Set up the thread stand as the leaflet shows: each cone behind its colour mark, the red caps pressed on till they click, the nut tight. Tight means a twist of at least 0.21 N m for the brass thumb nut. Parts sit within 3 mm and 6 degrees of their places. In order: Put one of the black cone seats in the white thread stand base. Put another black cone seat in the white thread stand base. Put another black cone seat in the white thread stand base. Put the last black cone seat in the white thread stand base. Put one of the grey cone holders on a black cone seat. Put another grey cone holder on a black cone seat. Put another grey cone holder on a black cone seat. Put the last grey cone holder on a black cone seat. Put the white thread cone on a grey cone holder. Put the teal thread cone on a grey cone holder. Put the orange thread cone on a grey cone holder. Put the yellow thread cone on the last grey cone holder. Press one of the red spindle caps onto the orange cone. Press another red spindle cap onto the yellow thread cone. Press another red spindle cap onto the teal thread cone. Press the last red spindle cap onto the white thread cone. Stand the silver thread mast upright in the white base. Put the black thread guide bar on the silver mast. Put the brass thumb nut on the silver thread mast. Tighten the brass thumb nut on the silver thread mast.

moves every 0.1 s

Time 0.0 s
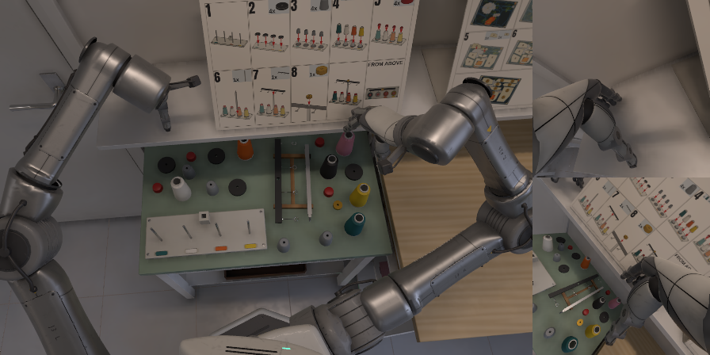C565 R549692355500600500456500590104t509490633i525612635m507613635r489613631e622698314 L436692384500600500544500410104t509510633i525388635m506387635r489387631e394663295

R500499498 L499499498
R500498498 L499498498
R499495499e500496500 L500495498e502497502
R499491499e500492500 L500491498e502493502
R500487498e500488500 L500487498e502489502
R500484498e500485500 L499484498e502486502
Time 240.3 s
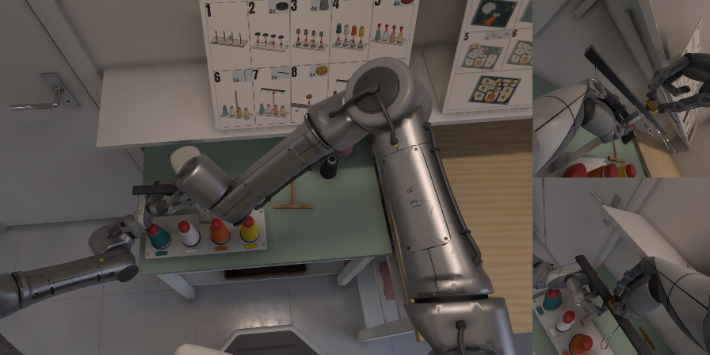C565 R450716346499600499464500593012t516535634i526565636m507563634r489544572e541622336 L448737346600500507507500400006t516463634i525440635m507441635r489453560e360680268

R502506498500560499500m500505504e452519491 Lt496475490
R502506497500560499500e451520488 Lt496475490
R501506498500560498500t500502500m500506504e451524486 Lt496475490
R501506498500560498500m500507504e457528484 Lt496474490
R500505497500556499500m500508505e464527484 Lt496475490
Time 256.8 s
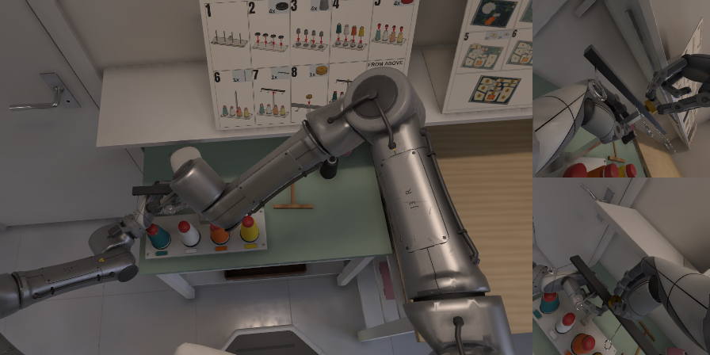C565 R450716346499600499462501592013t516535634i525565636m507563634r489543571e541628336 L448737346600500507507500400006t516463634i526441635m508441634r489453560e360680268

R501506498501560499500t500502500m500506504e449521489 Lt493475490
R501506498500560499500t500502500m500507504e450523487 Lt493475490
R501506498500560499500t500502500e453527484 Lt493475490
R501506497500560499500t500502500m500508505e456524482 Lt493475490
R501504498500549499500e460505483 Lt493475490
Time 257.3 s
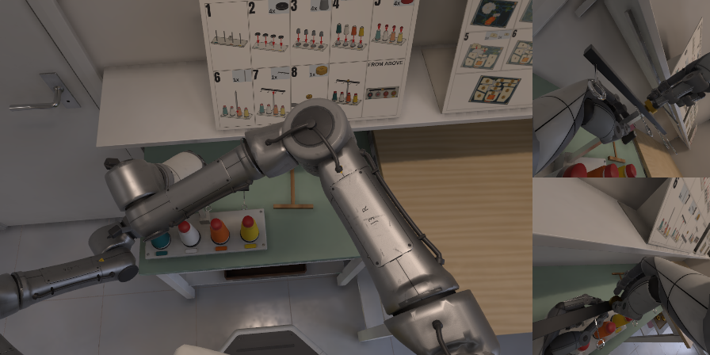C565 R450716346499600500573500568011t516537634i525565636m506564634r489543571e518638330 L448737346600500507507500400006t516464634i526441635m507441634r489453560e360680268

R501498497500525499500m501508505e476490490 Lt493475490
R501496498500496499500t500499500e494482498 Lt493475490
R502497499500466500500e514480508 Lt493475490
R503498500500448500500 Lt493475490
R503499499500441500500t500499500m500497498 Lt493475490
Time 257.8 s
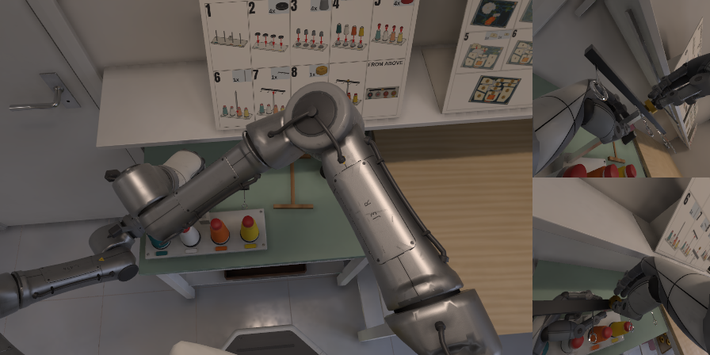C565 R450715346501600500539500592015t516537634i525565636m507571639r489543571e519629330 L448737346600500507507500400006t516463634i526441635m507441634r489453560e361680268

R502499498500440501500m499494497 Lt493475490
R502499498499440501500e547486512 Lt493475490
R502499499499440501500m500497498 Lt493475490
R502499499499440501500m500499499e547490507 Lt493475490
R503499499499440501500 Lt493475490
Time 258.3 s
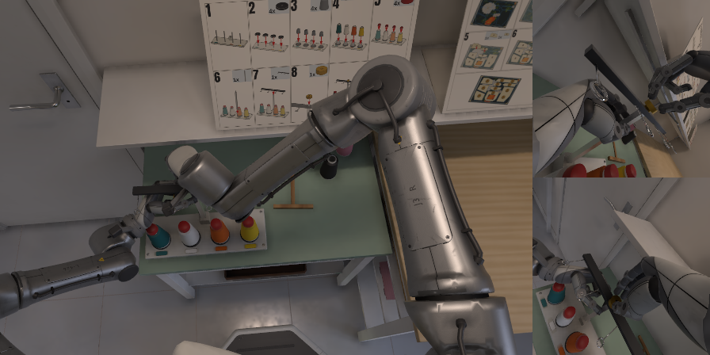C565 R450716345502600500433501575013t516536634i525565636m507565635r489543571e542622336 L448737346600500507507500400006t516463634i526441635m507441634r489453560e360680268

R503499500499440501500e522481500 Lt493475490
R502499500499440502500 Lt493475490
R500498500499441502500 Lt493475490
R501499501499452502500e459471488 Lt493475490
R501503501499475501500 Lt493475490
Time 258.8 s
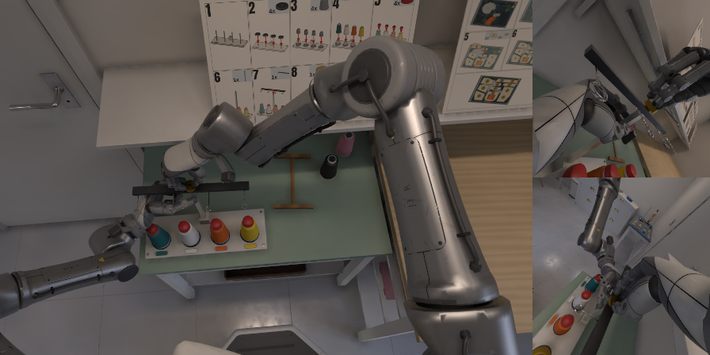C565 R450716346500600501401500485013t516536634i525565636m507565635r489543571e537607332 L448737346600500507507500400006t516463634i526441635m507441634r489453560e360680268

R502507500499504500500 Lt493475490
R503507499499533500500 Lt493475490
R504506499499551500500m500502502e543548514 Lt493475490
R504506499500558500500e525550509 Lt493475490
R502506500500560500500m500503503e501544504 Lt493475490
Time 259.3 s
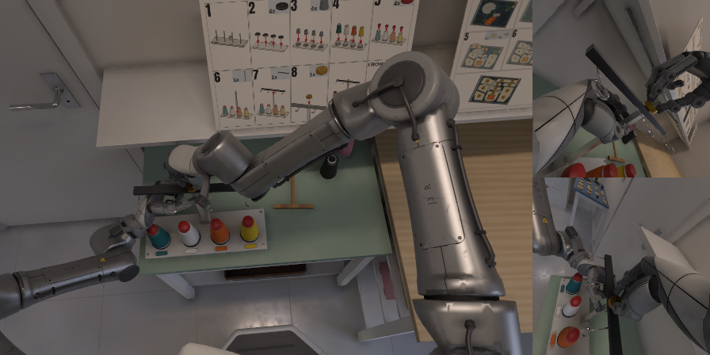C565 R451716346500600500417500556013t516535634i525565636m507563633r489543571e549620336 L449737346600501507507500400006t516463634i526441635m507441634r489453560e361680268

R500506498500560500500m500504503e481533501 Lt493475490
R499506498500560500500t500502500e464525498 Lt493475490
R501506498501560499500m501505504e453522494 Lt493475490
R502506498501560499500e451523490 Lt493475490
R501506498500560499500m501506504e451522487 Lt493475490
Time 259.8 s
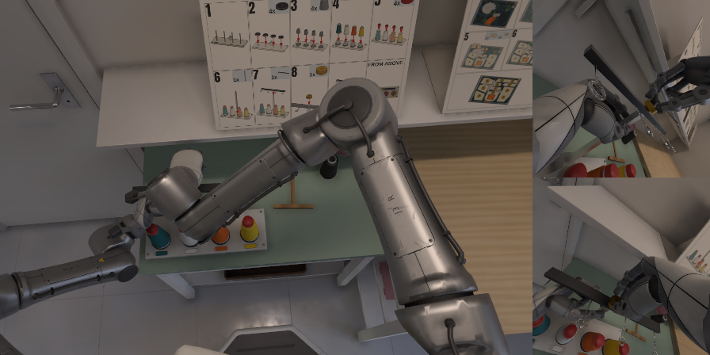C565 R450716346499600500515500599012t516536634i525565636m507563634r489543571e532632334 L448737346600500507507500400006t516463634i526441635m507441634r489453560e360680268

R500506498500560499500e449518483 Lt493475490e502500502
R500506497500560499500m500507504e452520481 Lt493475490
R500504497500551499500m500507504e462513483 Lt494475490
R501499496499528499500m500507504e478500490 Lt494475490
R501496497500500499500e495489498 Lt494475490
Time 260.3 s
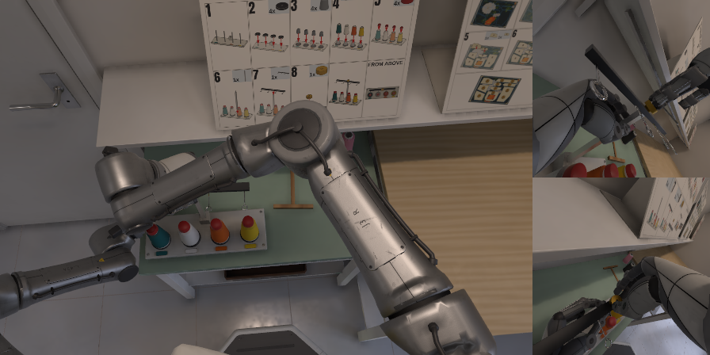C565 R450716346500600500581500559013t516537634i525565636m507567636r489543571e513637327 L448737346600500507507500400006t516464634i526441635m507441634r489453560e361680268

R502497499500470500500t500499500e513482506 Lt494475490e501500501
R503498500500451500500m500502501e529485513 Lt494475490
R503499499500444500500m500501500 Lt494475490
R502500498500443501500m500496498 Lt494475490
R502499499499443501500m500496498e545487512 Lt494475490
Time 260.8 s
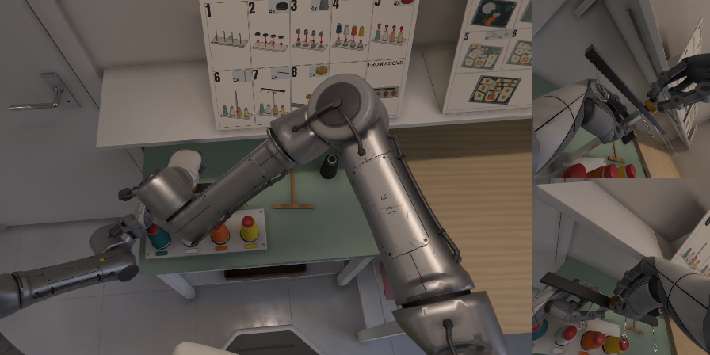C565 R450715346501600500501500600014t516536634i525565636m507568637r489543571e527628333 L448737346600500507507500400006t516463634i526441635m507441634r489453560e361680268

R502499499499443501500m500496498 Lt494475490
R502498499499442501500e545489507 Lt494475490
R502499499499442501500e539486504 Lt494475490
R502499500499443502500 Lt494475490
R502498501499452502500e514482499 Lt494475490
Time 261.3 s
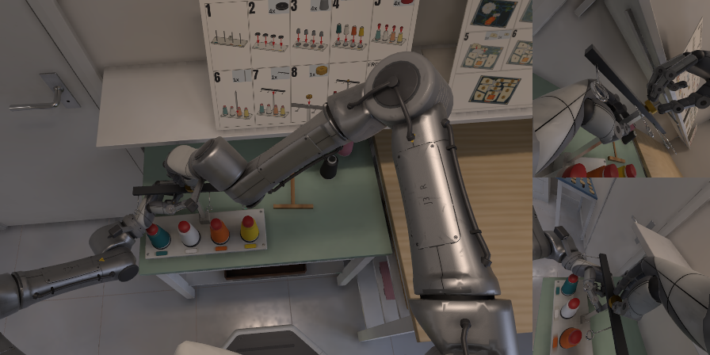C565 R450716345502600500413501550013t516536634i525565636m507565635r489543571e547620336 L448737346600500507507500400006t516463634i526441635m507441634r489453560e360680268

R502497501500473502500 Lt494475490
Lt494475490
Lt494475490
Lt494475490
Lt494475490
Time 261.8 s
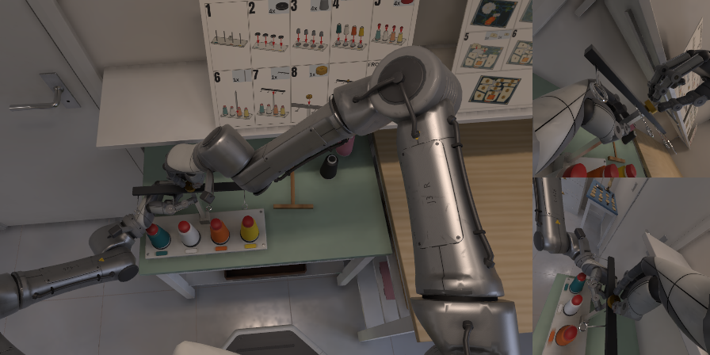C565 R450715346500600501407500537013t516536634i525565636m507565635r489543571e549617336 L448737346600500507507500400006t516463634i526441635m507441634r489453560e360680268

R501499499 Lt494475490
R501501499 Lt494475490
R501506498 Lt494475490
R501508498499508500500 Lt494475490
R502506498499527500500m500501501e498522502 Lt494475490
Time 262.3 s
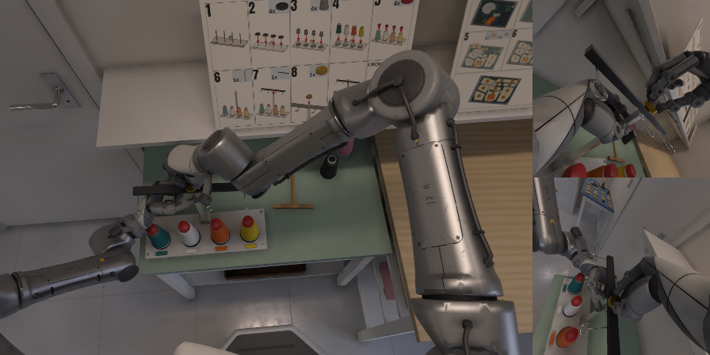C565 R450716346500600500411500546013t516536634i525565636m507564634r489543571e549620336 L448737346600500507507500400006t516463634i526441635m507441634r489453560e360680268

R502506498500543500500e491525502 Lt494475490
R501506498500549500500m500502502e479524500 Lt494475490
R500506498500550500500m500503502e469520498 Lt494475490
R501505497500551499500t500501500e461517495 Lt494475490
R501506497500551499500m500503503e459517492 Lt494475490
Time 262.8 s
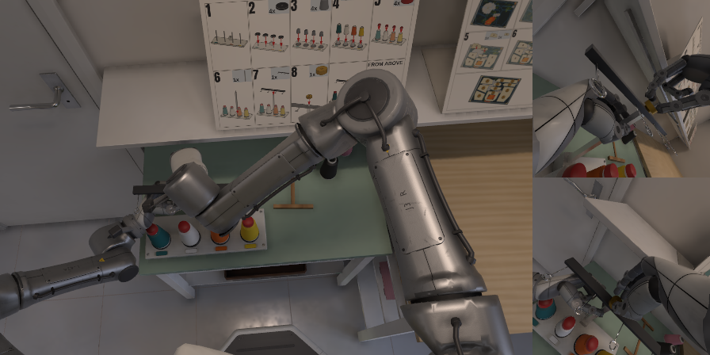C565 R450716346499600500482500598013t516536634i525565636m507565634r489543571e538629336 L449737346600500507507500400006t516464634i526441635m507441634r489453560e361680268

R501506497500550499500m500503503e458518490 Lt494475490
R502506497499550498500e458521488 Lt494475490
R502506497499550498500e460523486 Lt494474490
R502503498500543499500e470519488 Lt494474490
R501498498500524499500m499499500 Lt494475490
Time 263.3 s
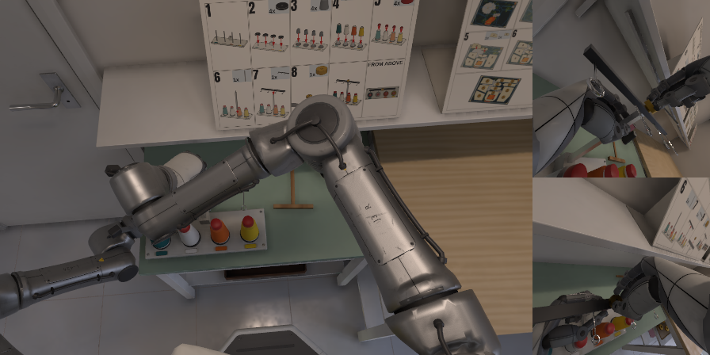C565 R450717346499600500561501579013t516538634i526566636m507568637r489543571e520637330 L448737346600500507507500400006t516464634i526441635m507441634r489453560e361680268

R501494498500500499500t499496501i500502500m499501500 Lt494475490
R502495499501477499500t499491500i500506499m499505499 Lt494474490
R503497499501462500500t498490500i500509500m500507498 Lt494474490
R502498499500456500500i500508500m501506499e529484510 Lt494474490
R502499499500455500500t499496500m501504499 Lt494475490
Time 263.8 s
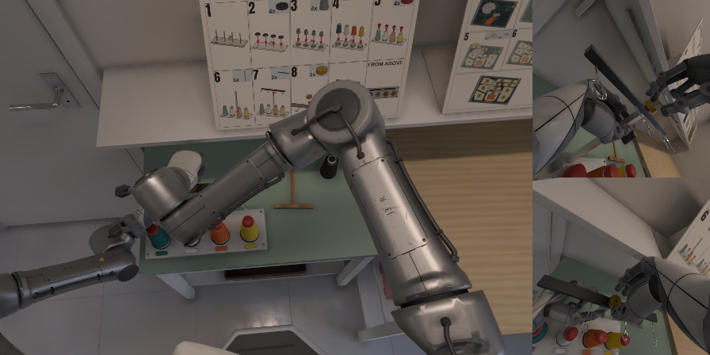C565 R450715346501600500511500599031t515527634i525575635m507575636r489543571e527633333 L448737346600500507507500400006t516464634i526441635m507441634r489453560e360680268

R502499499500455501500e537488509 Lt494475490
R502499499499455501500 Lt494474490
R502499499499455501500e538490506 Lt494474490
R502499499500462501500 Lt494474490
R502498499500479502500 Lt494475490
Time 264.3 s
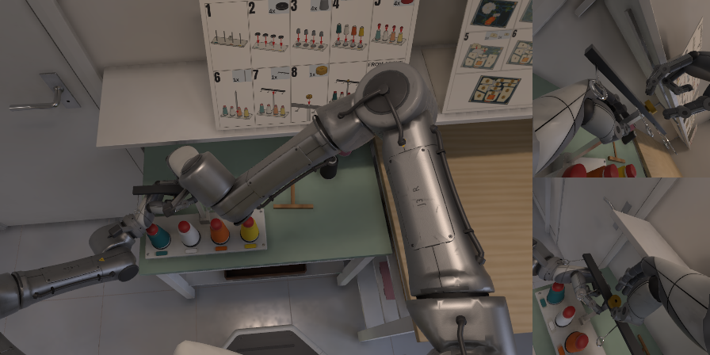C565 R450715345501600501443500582033t515526634i525575635m507576635r489543571e545626336 L448737346600500507507500400006t516464634i526441635m507441634r489453560e360680268

R501499499 Lt494475490
R500499499499499501500 Lt494474490
Lt494474490
Lt494474490
Lt494475490
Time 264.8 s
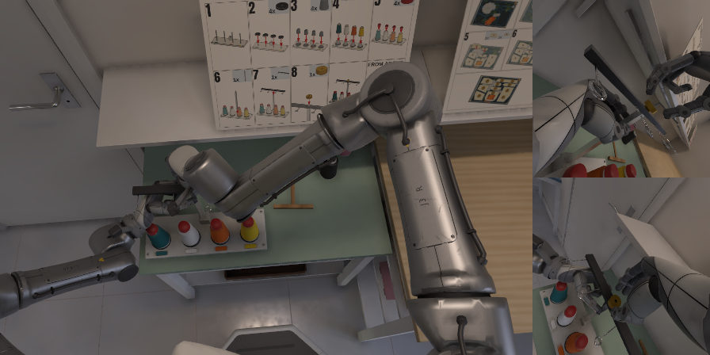C565 R450715345500600500438500578033t515526634i525575635m507576635r489543571e547627336 L448737346600500507507500400006t516464634i526441635m507441634r489453560e360680268

Lt494475490
R502500499 Lt494474490
R502503499 Lt494474490
R502508499 Lt494474490
R501509499e497507500 Lt494474490
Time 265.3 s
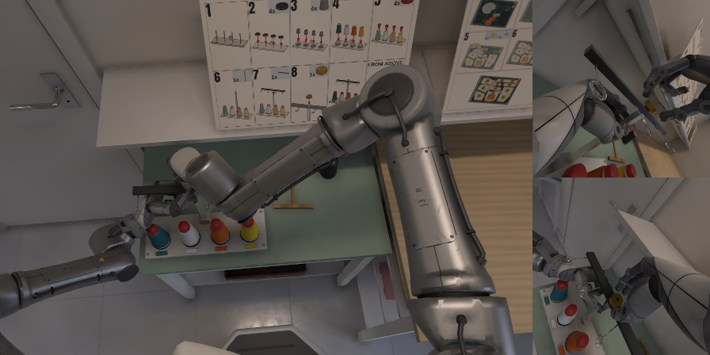C565 R450718345500600500438500578033t515526634i525575635m507576635r489543571e547628337 L448737346600500507507500400006t516464634i526441635m507441634r489453560e360680268

R501508500t500502500i500499500m500499500e497505500 Lt494474490
R501505500t501506500i500495500m500496500 Lt494474490
Rm500495500 Lt494475490
Rt501505500i500495500m500495500 Lt494475490
Rt500499500i500499500m500495500 Lt494474490
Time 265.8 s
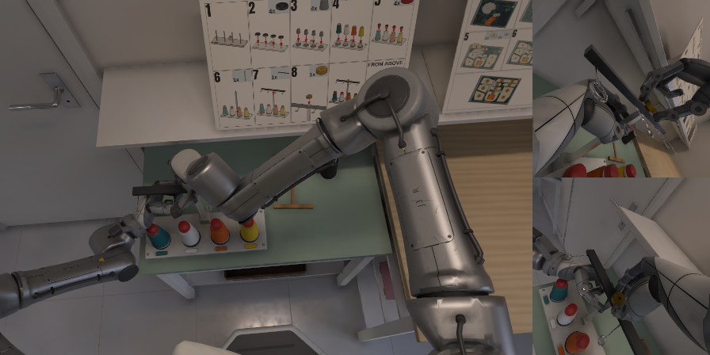C565 R450719346500600500438500578025t515530635i526572636m507571635r489543571e546630337 L448737346600500507507500400006t516464634i526441635m507441634r489453560e360680268

Rt500499500m500495500 Lt494474490
Ri500500499m500495500 Lt494474490i498509497
Rt501511497i499494498m500496498 Lt494474490
Rt502521494i499489497m499493496r500500497 Lt494474490
Rt502523493i499489497m499492496 Lt494474490
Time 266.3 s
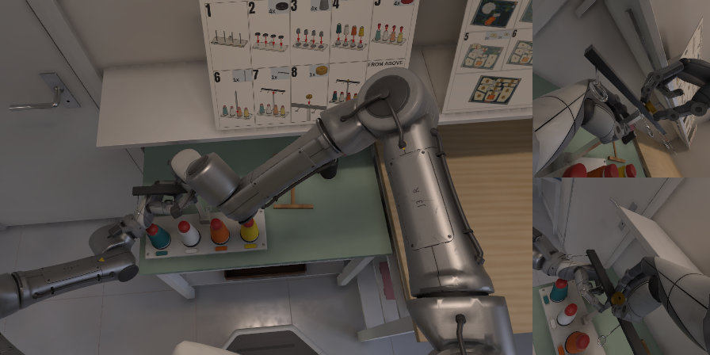C565 R450720346500600500438500578021t515532634i525569635m507568635r489543570e547630337 L448737346600500507507500400006t516464634i526441635m507441634r489453560e360680268

Rt502525492i499489497m499489495r500500497 Lt494474490
Rt503528489i498486496m500487494r500500497 Lt494474490
Rt502528489r500500497 Lt494474490
Rt502528489r500500497 Lt494474490
Rt502528489i497485495r500501497 Lt494474490
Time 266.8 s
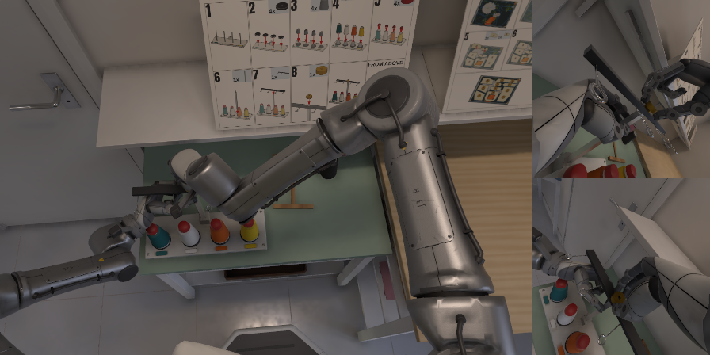C565 R450719346500600500438500578019t516533634i526569635m507568635r489543565e547630337 L448737346600500507507500400006t516464634i526441635m507441634r489453560e360680268

R501499498t502528489r500501497 Lt494472489i497510496m498515492
R502499496500506500500t502528489r500501497 Lt497463483i496514493m498519489
R502499492500512500500t502528489r500501498 Lt497462482i496515493m498519488
R501499492500515500500t503531487i498483494m499485493 Lt497461482i497516493m498520488
R500499494500517499500t503534485i497480493m499482492r500502499 Lt497460481m499519489
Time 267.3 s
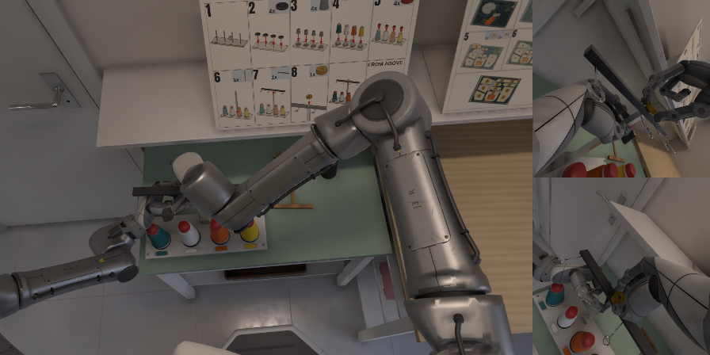C565 R451719344499600500453499588018t516534634i527569635m507568635r489545561e545632336 L448737346600500507507500400006t516465634i527443634m506443633r489453560e360680268

R500499496500517499500t504537483i496479492m499480491e482502498 Lt497460481i497513494m499518489
R501499497500517500500t504537483e483501498 Lt497460481i495511495
R501499497500517500500t504537483i496478492 L501499501500499500500t497460481
R501499497499517499500t504537483 Lt498459481i496512495
R501499496499517499500t503537483 Lt498459481i497514494
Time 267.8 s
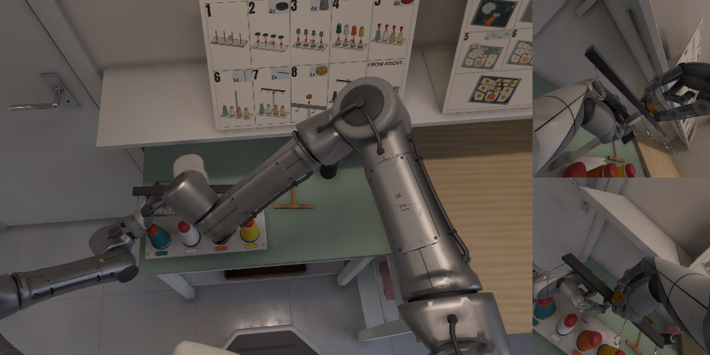C565 R451719344499600500483500598018t516535634i526570635m507568635r489547560e537634335 L448737346600500507507500400006t516464634i526442635m508442634r489453560e360680268

R500499496500517499500t503537483 Lt498460481
R500499496500517500500t503536482 Lt498460481i496513494
R500499497500517500500t503536483i496477491e484505496 Lt498460481i496512495
R501499497500517499500t503536483 Lt498459480
R501499496499516499500t503536483 Lt498460481i496513494
